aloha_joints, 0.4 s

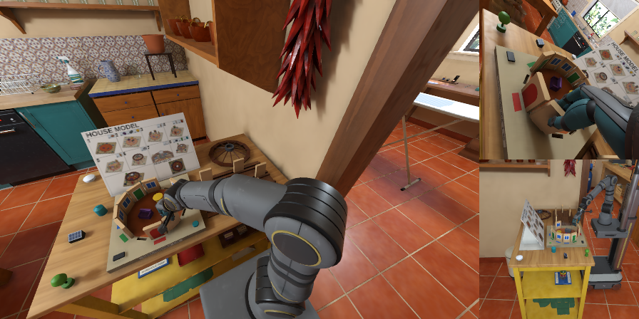R joints -57 -5 -25 128 -2 21 -1, 390 217 86, -1 -1 -100, 83 55 -1, 7, tips 13 31 106, 19 51 106, 4 51 106. Torso joints 473. Base. Camera 15 123 613, 68 -33 -65, -43 -90 0
[-0.992, -0.091, -0.441, 2.233, -0.044, 0.359, -0.014, 0.09, 0.013, 0.031, 0.106, 0.019, 0.051, 0.106, 0.004, 0.051, 0.106, 0.473, 0.000, 0.000, 0.000]

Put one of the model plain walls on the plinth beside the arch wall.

[-0.995, -0.074, -0.446, 2.243, -0.024, 0.332, -0.031, 0.00, 0.012, 0.040, 0.103, 0.018, 0.045, 0.104, 0.004, 0.045, 0.103, 0.473, 0.000, 0.000, 0.000]
